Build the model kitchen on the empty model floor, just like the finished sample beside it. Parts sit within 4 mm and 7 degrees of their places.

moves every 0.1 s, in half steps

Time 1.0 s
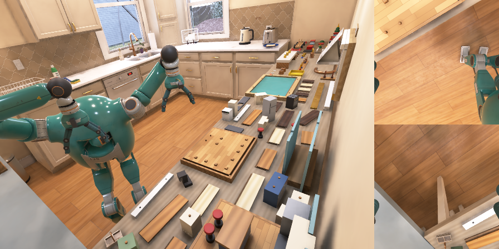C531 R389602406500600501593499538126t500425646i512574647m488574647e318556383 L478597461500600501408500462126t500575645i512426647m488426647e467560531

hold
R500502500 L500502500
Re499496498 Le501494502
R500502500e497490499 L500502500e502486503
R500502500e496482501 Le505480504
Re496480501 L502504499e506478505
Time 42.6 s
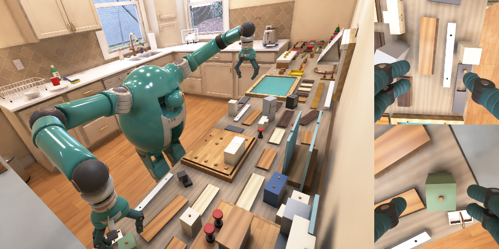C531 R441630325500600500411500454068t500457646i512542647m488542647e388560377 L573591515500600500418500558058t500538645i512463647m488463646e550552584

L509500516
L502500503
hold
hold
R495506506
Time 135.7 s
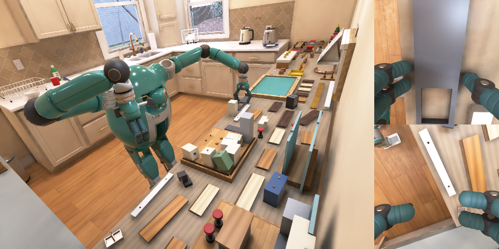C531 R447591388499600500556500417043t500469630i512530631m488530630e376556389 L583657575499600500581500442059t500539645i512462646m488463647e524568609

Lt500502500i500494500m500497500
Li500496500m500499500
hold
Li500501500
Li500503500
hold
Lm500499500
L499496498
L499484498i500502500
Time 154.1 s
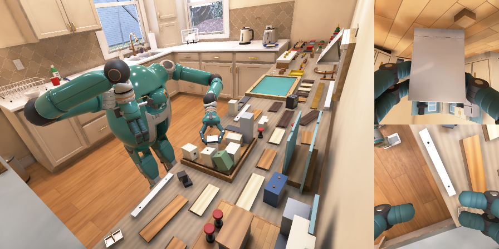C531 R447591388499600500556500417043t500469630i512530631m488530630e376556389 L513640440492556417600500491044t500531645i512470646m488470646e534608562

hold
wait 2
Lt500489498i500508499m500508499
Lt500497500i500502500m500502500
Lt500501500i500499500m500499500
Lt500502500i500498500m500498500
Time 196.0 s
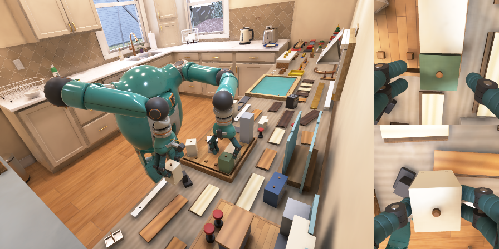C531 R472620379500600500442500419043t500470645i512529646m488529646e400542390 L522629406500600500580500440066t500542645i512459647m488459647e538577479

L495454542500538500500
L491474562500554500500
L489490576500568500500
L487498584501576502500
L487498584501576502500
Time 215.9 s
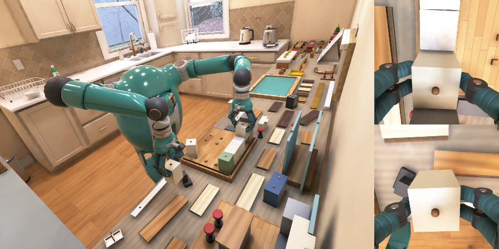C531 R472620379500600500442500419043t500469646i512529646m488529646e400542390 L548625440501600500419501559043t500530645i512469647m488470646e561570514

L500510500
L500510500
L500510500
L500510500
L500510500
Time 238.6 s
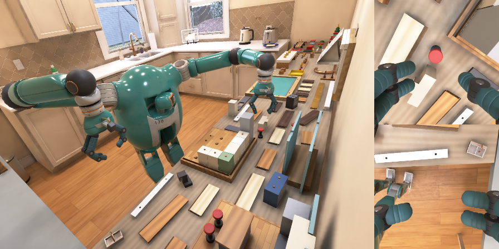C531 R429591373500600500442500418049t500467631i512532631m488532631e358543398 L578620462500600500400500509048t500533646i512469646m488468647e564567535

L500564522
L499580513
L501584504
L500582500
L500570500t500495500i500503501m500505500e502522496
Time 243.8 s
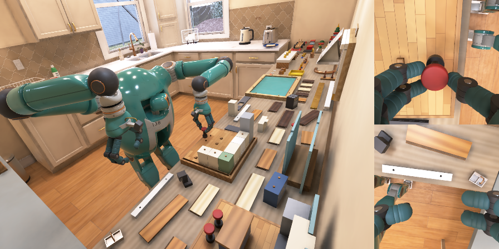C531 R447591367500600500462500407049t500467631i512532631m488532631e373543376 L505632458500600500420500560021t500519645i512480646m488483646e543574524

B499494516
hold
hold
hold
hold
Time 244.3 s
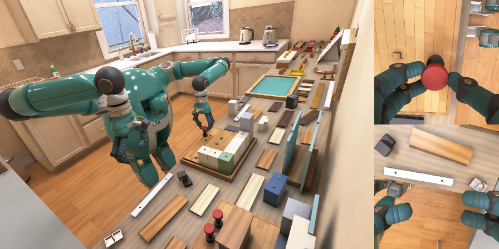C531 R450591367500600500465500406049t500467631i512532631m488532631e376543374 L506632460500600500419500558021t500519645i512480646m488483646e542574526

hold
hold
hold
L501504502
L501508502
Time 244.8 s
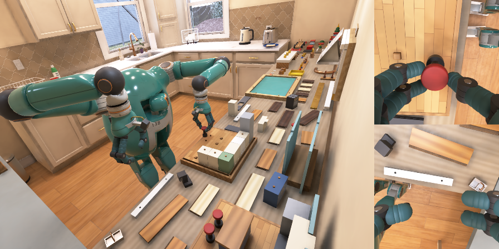C531 R450591367500600500465500406049t500467631i512532631m488532631e376543374 L505632460500600500419500558021t500519645i512480646m488483646e542574526

hold
L500502500
hold
Lm500507498
hold
L500504500
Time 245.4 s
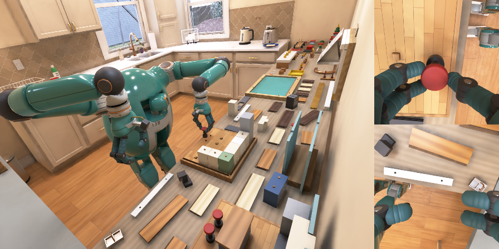C531 R450591367500600500465500406049t500467631i512532631m488532631e376543374 L505633460500600500419500558021t500519645i512480646m488482646e542575526

L502510499
L502512499
L502510499
L502510499
L502510499
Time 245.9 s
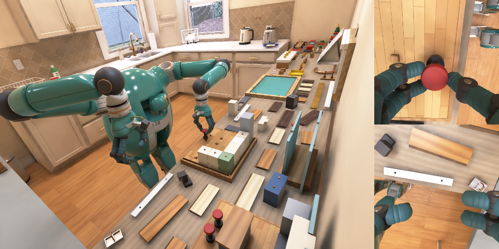C531 R450591367500600500465500406049t500467631i512532631m488532631e376543374 L506636460500600500419500558021t500519645i512480646m488482646e542576526

L500510500
L500510500
L500512500
L501512502
L501512502
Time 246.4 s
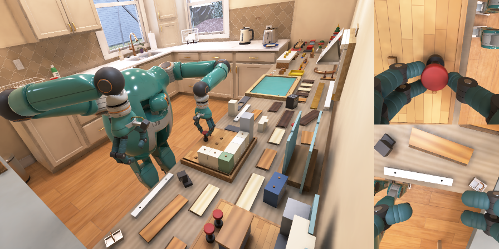C531 R450591367500600500465500406049t500467631i512532631m488532631e376543374 L506639460500600500419500558021t500519645i512480646m488482646e542578526

L500510500
L500508500
L500504500
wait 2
Lt500488496i500511497m500505499
Lt500500502i500500501m500495503
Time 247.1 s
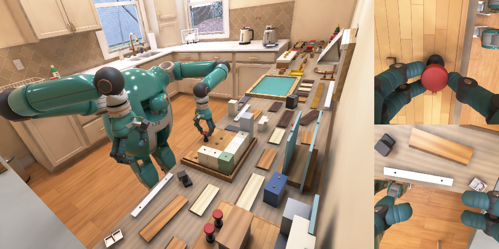C531 R450591367500600500465500406049t500467631i512532631m488532631e376543374 L506640460500600500419500558021t500519645i512480646m488482646e542579526

Lt500522506i500478505m500476505
Lt500541505i500464505m500461504
Lt500551499i500452499m500459500
Lt500539495i500466497m500469497
Li500478495m500478495
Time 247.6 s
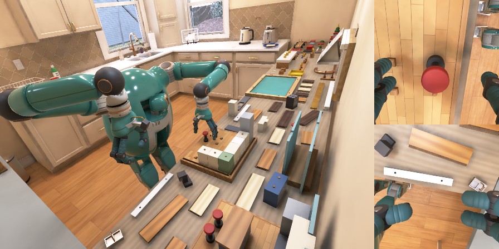C531 R450591367500600500465500406049t500467631i512532631m488532631e376543374 L506641460500600500419500558111t500567648i512436650m488440650e542579526

Lm500486496
hold
L500496500500498500500
L502484503500496500500
L511466512500490500500t500494500i500505500m500506500
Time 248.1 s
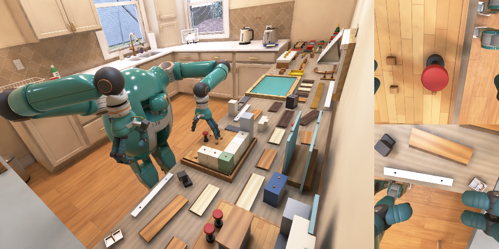C531 R450591366500600500465500406049t500467631i512532631m488532631e376543374 L506639460500600500418500557126t500575646i512427647m488427647e542578527

L523448533500474500500t500488500i500511500m500512500
L537444557500458500500t500488500i500511500
L553462580500442500500t500490499i500510499m500511499
L563482595501430502500t500493499i500510499m500511499
L566494603501424502500t500494500i500510500m500511500
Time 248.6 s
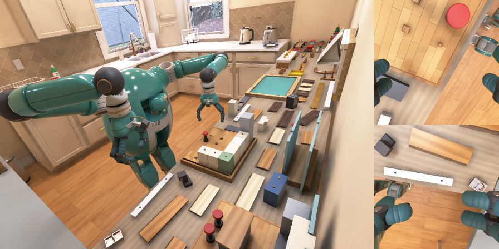C531 R450591367500600500465500406049t500467631i512532631m488532631e376543374 L518628477500600499401500516100t500560646i512442647m488443646e542571548

L567498604502422499500t500495500i500511500m500512500e472474626
L569500603502422499500t500494500i500512499m500513496e462470618
L569500603500422500500t500493500i500511496m500512493
L567502604501424502500t500492500i500512491m500513487
L569498603502424499500t500491499i500508491m500505493
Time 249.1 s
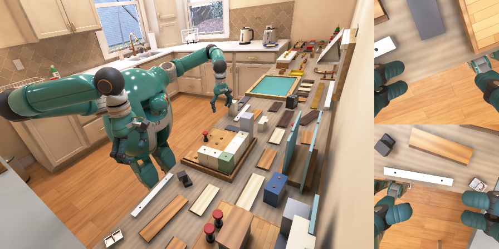C531 R450591367500600500465500406049t500467631i512532631m488532631e376543374 L537628505500600499416499445073t500551646i512459643m488462640e532564580

L570498605502422499500t500491495m500504493
L568500606500422500500t500491492i500504493
L567500604500422500500t500491490
L569500603502424499500t500495493
L569500603502424499500t500496495
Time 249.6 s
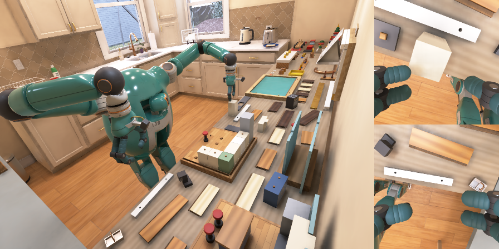C531 R450591367500600500465500406049t500467631i512532631m488532631e376543374 L556628534500600500475499403053t500537636i512467633m488466633e517557597

L568500606502422499500t500498496
L567504604500424500500t500499502i500502499m500502499
L566512603500424500500t500500501i500499500m500500499
L569526603502422499500t500501500i500499500
L567536602502426499500t500499496m500499500
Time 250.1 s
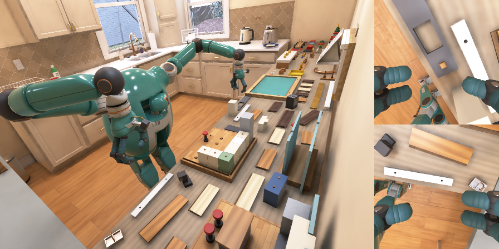C531 R450591367500600500465500406049t500467631i512532631m488532631e376543374 L575631562500600500548500412051t500536634i512467632m488467632e512556601

L558544591502434499500t500499497
L549542575502444499500
L533530552502460499500
L519518528501478497500
L508508512
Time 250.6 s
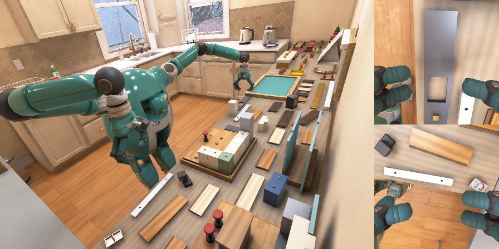C531 R450591367500600500465500406049t500467631i512532631m488532631e376543374 L586640580500600500582500442051t500534631i512466632m488466632e517561599

L501502502502498499500
hold
hold
hold
L496508491
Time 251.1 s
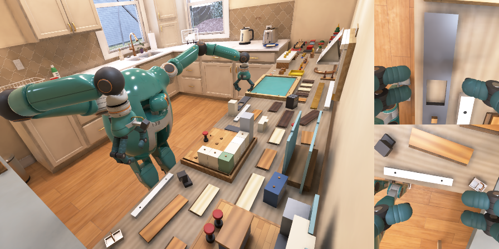C531 R450591367500600500465500406049t500467631i512532631m488532631e376543374 L586641580500600500582500443051t500534631i512466632m488466632e517561599

L490520482498502501500
L486540476
L487556475500502500500
L493562483e513514491
L498560494e515516490
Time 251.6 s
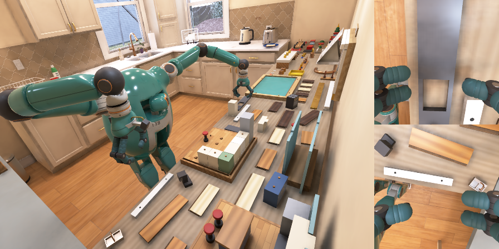C531 R450591367500600500465500406049t500467631i512532631m488532631e376543374 L584652575500600500581500442051t500534631i512466632m488466632e519564598

L499544498e512512492
L498526501
L498512501
L501504502
hold
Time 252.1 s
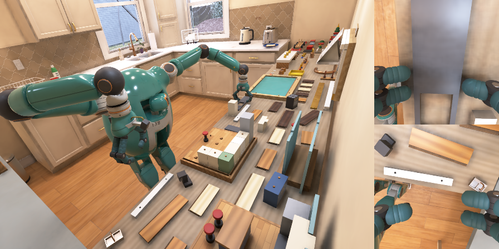C531 R450591367500600500465500406049t500467631i512532631m488532631e376543374 L584659575500600500581500442051t500534631i512466632m488466632e520566596

L500500500t500496498i500505498m500505498
Lt500495498
hold
Li500505500m500505500
Lt500497500i500504500m500504500
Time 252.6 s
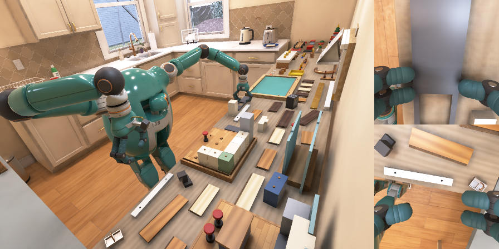C531 R450591367500600500465500406049t500467631i512532631m488532631e376543374 L584659575500600500581500442041t500530629i512471631m488471630e520566596

Lt500495500i500501500m500501500
Lt500493499i500501499m500501499
Lt500500499i500501500m500501500
Lt500500499i500503499m500503499
Lt500499499i500505499m500505499
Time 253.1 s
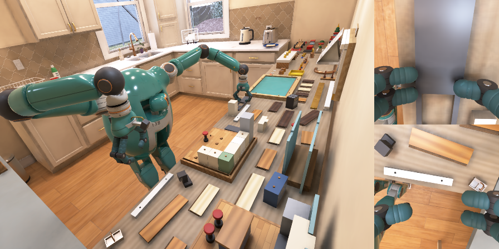C531 R450591367500600500465500406049t500467631i512532631m488532631e376543374 L584659575500600500581500442034t500525629i512474630m488474630e520566596

Lt500500501i500501500m500501500
hold
Lm500498501
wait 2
Lt500508501i500491502m500491502
Lt500509503i500490503m500491503
Lt500508502m500491503
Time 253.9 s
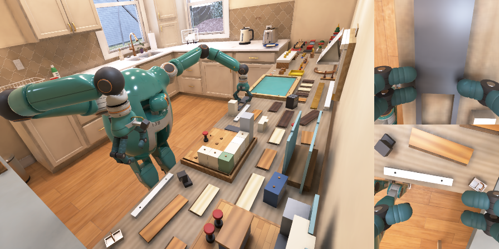C531 R450591366500600500465500406049t500467631i512532631m488532631e376543374 L584659575500600500581500442043t500531630i512470632m488470632e520566596

Lt500505502
Lt500504501
L500504500t500504501
L500506500t500496498i500505497m500505497
Lt500494498
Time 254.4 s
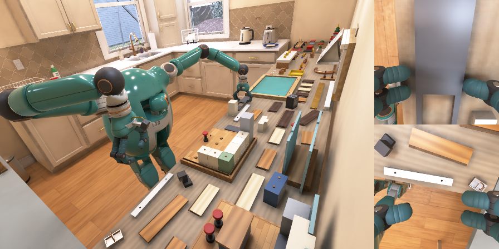C531 R450591367500600500465500406049t500467631i512532631m488532631e376543374 L584659575500600500581500442051t500535632i512466633m488466633e520566596

L500500500i500505498
Lt500498499i500504499m500503499
Lt500504502i500501500m500501500
Lt500501501i500502499m500502499
Li500502499m500502499
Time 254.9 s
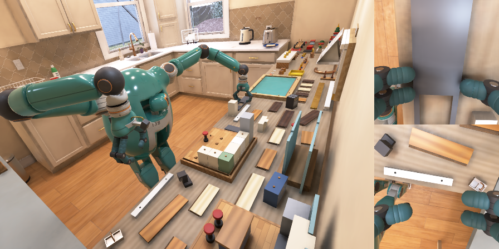C531 R450591367500600500465500406049t500467631i512532631m488532631e376543374 L584659575500600500581500442044t500532631i512471630m488471630e520566596

Lt500497498i500503499m500503499
Lt500497498
Lt500496498i500503499m500503499
Li500504499m500504499
Lt500495498
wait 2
L500486500m500505499
L500470500
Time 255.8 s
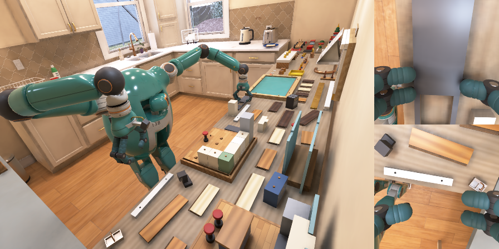C531 R450591367500600500465500406049t500467631i512532631m488532631e376543374 L584657575500600500581500442043t500532630i512472630m488472630e520565596

L501444497
L497424492
L490410475
L483408454
L472406427498500501500
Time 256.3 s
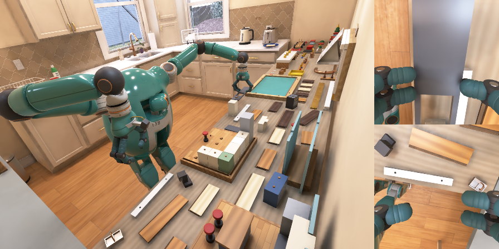C531 R450591367500600500465500406049t500467631i512532631m488532631e376543374 L581635567501600500581500442043t500532630i512472630m488472630e515558599

L464408406
L460408392
L459412387
L458428386499500503500
L456450387
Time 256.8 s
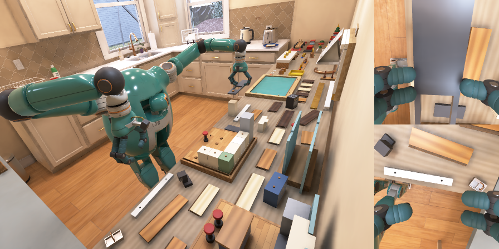C531 R450591367500600500465500406049t500467631i512532631m488532631e376543374 L569612538500600500581500442043t500532630i512472630m488472630e518556595

L457472384
L458490386e546508447
L458498386e546506439
L458500386
L456502387
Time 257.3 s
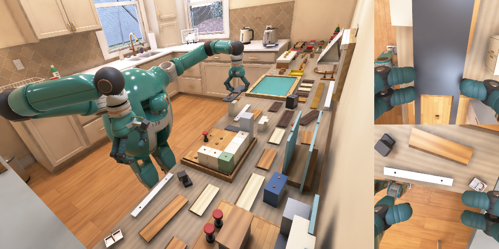C531 R450591367500600500465500406049t500467631i512532631m488532631e376543374 L557610507500600500581500442043t500532630i512472630m488472630e531559579

L456500387
L457500389
L459500387
L459500387e523502396
L457500389e515498395
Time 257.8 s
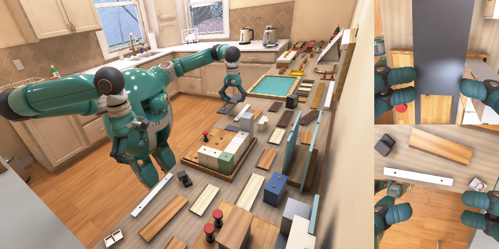C531 R450591367500600500465500406049t500467631i512532631m488532631e376543374 L545610476500600500581500442043t500532630i512472630m488472630e541562553

L457500389e508500392
L456502387e501502388
L456500387e491500388
L457498389
L460502396
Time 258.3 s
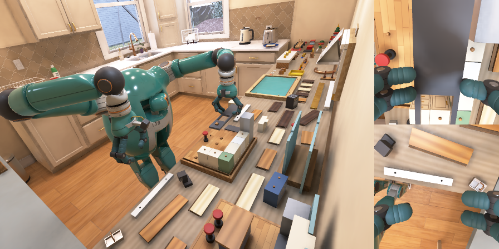C531 R450591367500600500465500406049t500467631i512532631m488532631e376543374 L533610445500600500581500442043t500532630i512472630m488472630e539562522

L465508407
L473524429
L483544454
L491560477
L498568494
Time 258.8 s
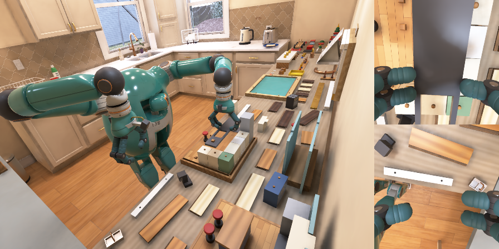C531 R450591366500600500465500406049t500467631i512532631m488532631e376543374 L527621431500600500581500442043t500532630i512472630m488472630e534566506

L500554500
L500534500
L500514500500500500500
hold
Lt500495499i500505498m500505497
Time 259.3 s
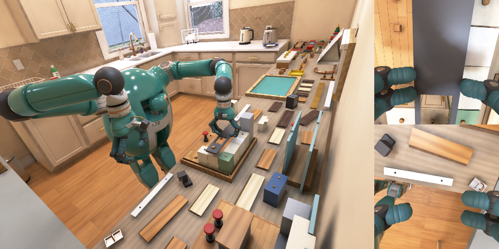C531 R450591367500600500465500406049t500467631i512532631m488532631e376543374 L527627431500600500581500442043t500532630i512472630m488472630e535571506

hold
L502500499
L508500497
L515500494
L528498488
